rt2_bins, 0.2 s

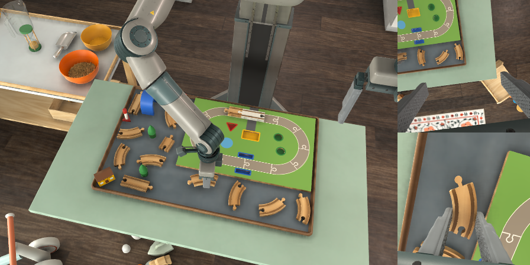R 620 -91 50, 1 0 -100, -99 -12 -1, 40. L 648 282 550, 0 0 -100, 0 100 0, 128. Base. Camera 1173 9 1203, -53 -12 -84, -22 98 -1

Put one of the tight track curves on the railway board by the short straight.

0 86 127 134 128 127 134 195 128 128 128 128 128 128 0 128 128 128
